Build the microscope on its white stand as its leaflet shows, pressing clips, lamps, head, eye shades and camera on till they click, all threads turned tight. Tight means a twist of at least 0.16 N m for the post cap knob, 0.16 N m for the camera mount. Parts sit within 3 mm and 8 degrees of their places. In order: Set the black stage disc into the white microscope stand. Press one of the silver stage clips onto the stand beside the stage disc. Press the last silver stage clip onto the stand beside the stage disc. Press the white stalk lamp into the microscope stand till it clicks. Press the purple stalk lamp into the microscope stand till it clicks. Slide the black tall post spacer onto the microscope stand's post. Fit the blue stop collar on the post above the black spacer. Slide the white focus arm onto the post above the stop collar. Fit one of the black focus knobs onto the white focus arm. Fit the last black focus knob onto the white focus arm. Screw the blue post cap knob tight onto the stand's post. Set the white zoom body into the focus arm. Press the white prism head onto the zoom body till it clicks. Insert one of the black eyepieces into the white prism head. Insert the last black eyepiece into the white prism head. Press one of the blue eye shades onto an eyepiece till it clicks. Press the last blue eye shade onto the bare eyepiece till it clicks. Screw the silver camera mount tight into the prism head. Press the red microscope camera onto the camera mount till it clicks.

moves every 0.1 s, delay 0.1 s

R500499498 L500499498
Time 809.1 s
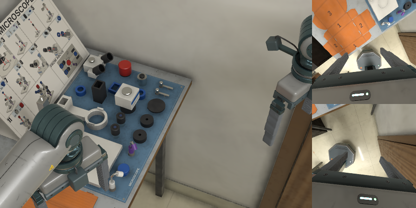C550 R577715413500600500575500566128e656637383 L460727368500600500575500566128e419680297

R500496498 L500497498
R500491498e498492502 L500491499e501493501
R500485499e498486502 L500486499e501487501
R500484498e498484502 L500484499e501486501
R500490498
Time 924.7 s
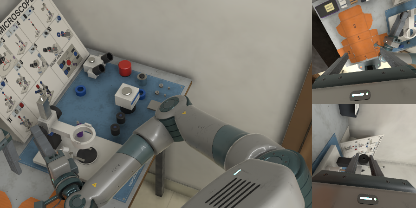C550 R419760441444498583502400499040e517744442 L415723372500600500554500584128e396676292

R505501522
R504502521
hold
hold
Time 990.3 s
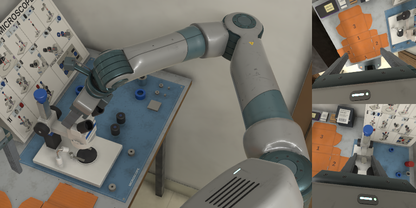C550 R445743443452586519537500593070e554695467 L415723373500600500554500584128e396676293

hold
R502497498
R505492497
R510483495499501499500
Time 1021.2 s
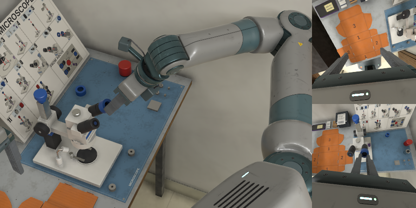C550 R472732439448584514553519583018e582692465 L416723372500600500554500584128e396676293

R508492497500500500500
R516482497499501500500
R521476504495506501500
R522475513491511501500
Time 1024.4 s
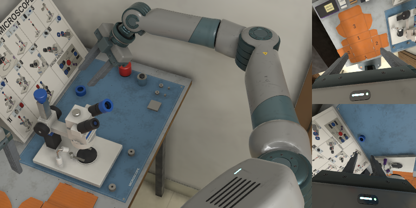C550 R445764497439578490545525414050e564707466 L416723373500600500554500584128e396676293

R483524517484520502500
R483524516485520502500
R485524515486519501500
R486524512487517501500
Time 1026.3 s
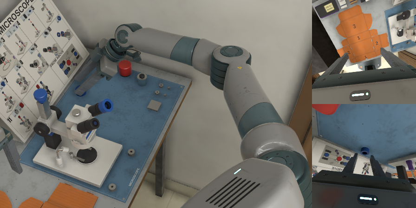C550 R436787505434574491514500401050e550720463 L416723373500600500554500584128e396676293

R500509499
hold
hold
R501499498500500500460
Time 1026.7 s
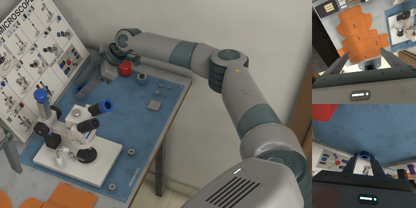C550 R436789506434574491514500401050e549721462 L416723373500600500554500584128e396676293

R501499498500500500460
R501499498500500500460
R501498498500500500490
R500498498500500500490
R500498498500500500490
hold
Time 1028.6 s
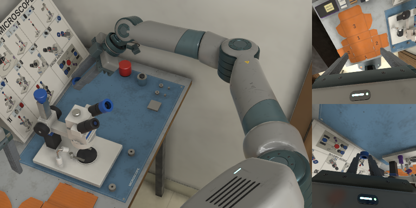C550 R437771498433573487530511405034e557713465 L416723373500600500554500584128e396676293

R505455460512478505500
R506457458511478505500
R506459457511478505500
R507460457511478505500
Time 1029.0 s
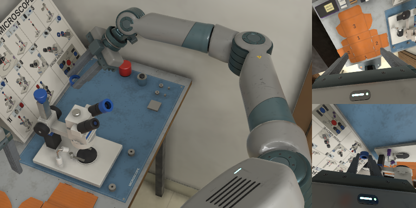C550 R439757485433571480551525418034e563708466 L416723373500600500554500584128e396676293

R508462456511478505500
R510463455511479505500
R511464454511479505500e510488501
R512464453511479504500e508487501
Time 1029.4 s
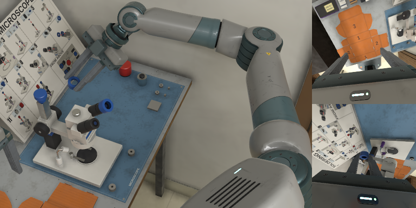C550 R442745471434570473567539436034e568705466 L416723373500600500554500584128e396676293

R513466453512478504500e506487501
R514467452512478504500
R516469452511478505500
R518470452511478505500
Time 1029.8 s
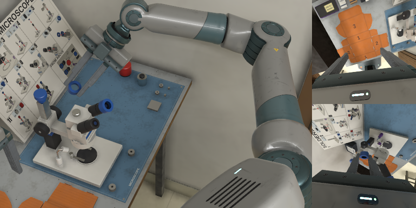C550 R446734456438571468577550461034e572700466 L416723373500600500554500584128e396676293

R520473452511478505500
R522474452511478504500
R525477452511479504500
R528479452511479504500
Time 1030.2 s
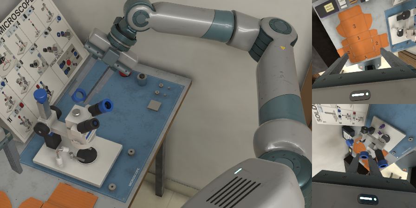C550 R453726440442573462581557487034e575698466 L416723373500600500554500584128e396676293

R532484453511478505500
R535491456511478505500
R534503464510480504500
R530514473509484503500
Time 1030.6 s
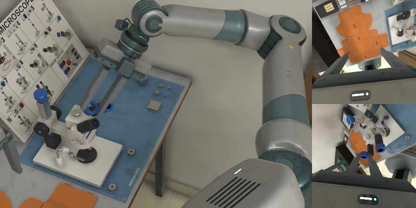C550 R464722426448575459577562514034e580696465 L416723373500600500554500584128e396676293

R517519485505489502500
R504517494
R497511499501498500500
hold
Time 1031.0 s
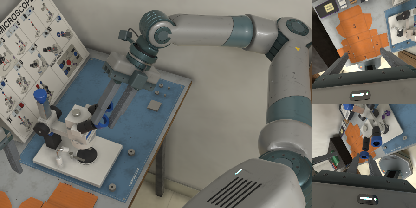C550 R468728423450575457574562524034e583698465 L416723373500600500554500584128e396676293

hold
hold
hold
hold
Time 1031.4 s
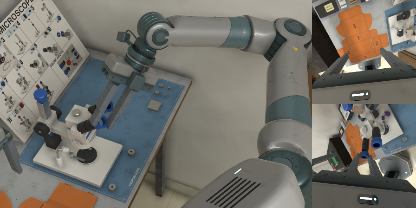C550 R467729423450576458574562524034e582698465 L416723373500600500554500584128e396676293

hold
R498501500
R496504501e495499501
R494506502
R493507502
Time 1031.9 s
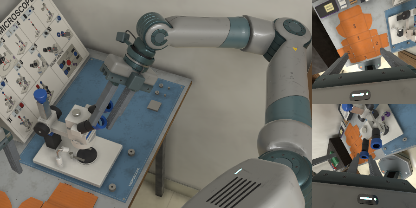C550 R466730424450576458574562524034e582698465 L416723373500600500554500584128e396676293

R493506502
R494505502
hold
R498502499
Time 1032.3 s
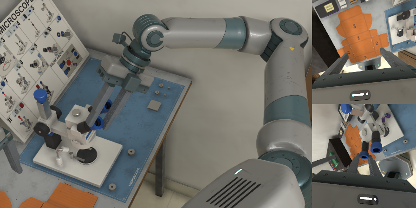C550 R464732425450576457574562524034e580699465 L416723373500600500554500584128e396676293

hold
hold
hold
R500500499500500500510
R501499499
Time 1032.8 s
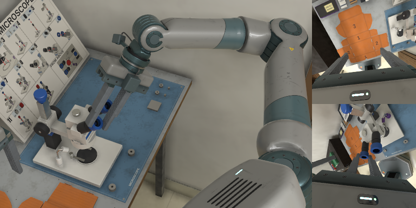C550 R464732425450576457574562524034e580699465 L416723373500600500554500584128e396676293

R504495497
R507491495
R510489494
R510489494
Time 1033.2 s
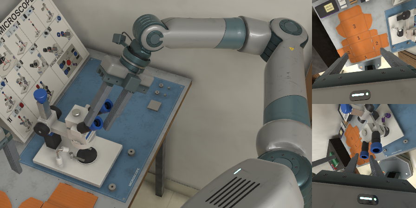C550 R465731424450576457574562524044e581698465 L415723373500600500554500584128e396676293

R507492496
R504495497
hold
R501499498500500500474
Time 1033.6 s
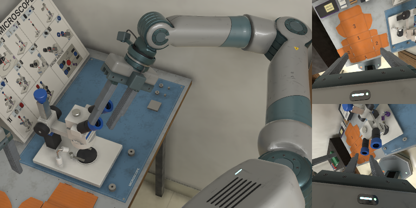C550 R467729423450576457574562524044e583697465 L416723373500600500554500584128e396676293

hold
hold
hold
R499499499
R497503499
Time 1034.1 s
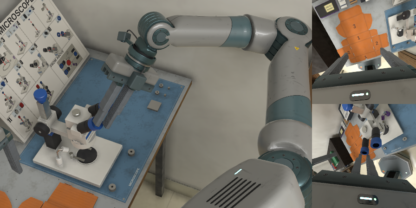C550 R467729423450576457574562524018e583697465 L416723373500600500554500584128e396676293

R494507499
R491511499
R491512499
R491512500
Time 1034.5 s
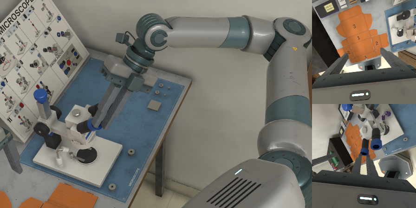C550 R466730423450575457574563524018e581698465 L416723373500600500554500584128e396676293

hold
hold
hold
R494511502
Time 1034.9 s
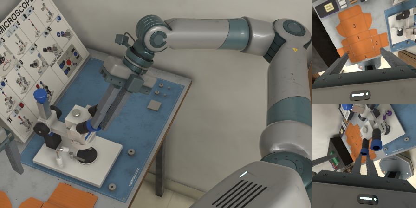C550 R466730423450575456574563524018e581699465 L416723372500600500554500584128e396676293

hold
R496508501
R500502499501500500500
R506494501502499500500
R515485505503497499500
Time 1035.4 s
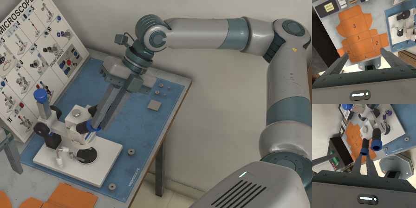C550 R466730423450575456574563524018e581698465 L416723373500600500554500584128e396676293

R522480518506494497500 L501498498
R525482537509490496500
R522491555512488495529
R518502566512487494500
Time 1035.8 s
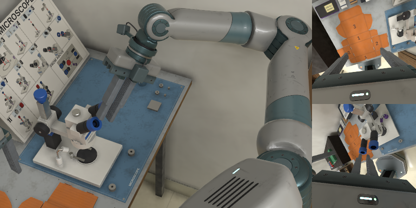C550 R472725431456579458573559534019e583696465 L415723373500600500554500584128e396676293

R515512570513486493500e484498503
R513518570513486493500e479498504
R513523569513486493500
R514526568513486493500
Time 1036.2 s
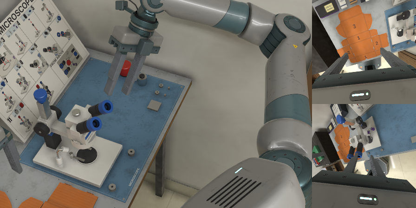C550 R476729454468587463570548552047e578695466 L415723373500600500554500584128e396676293

R515529567514486493500
R514532566514486493500
R514536564514486493500
R514539563514487493500
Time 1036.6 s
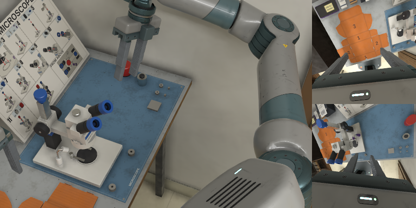C550 R481739476479594472563535569047e572697466 L416723373500600500554500584128e396676293

R514541561514487493500
R514543560514486493500e477505501
R513546558514486493500
R512549556514486493500
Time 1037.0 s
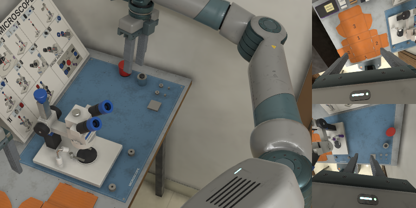C550 R485752497490598483553520582047e565699467 L416723373500600500554500584128e396676293

R511551550514487494500
R510552543513487494500
R507545532511490495500
R505536520
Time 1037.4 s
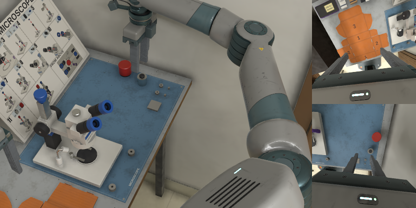C550 R488769513498600495541505591047e559703466 L416723373500600500554500584128e396676292

R502523510
hold
hold
hold
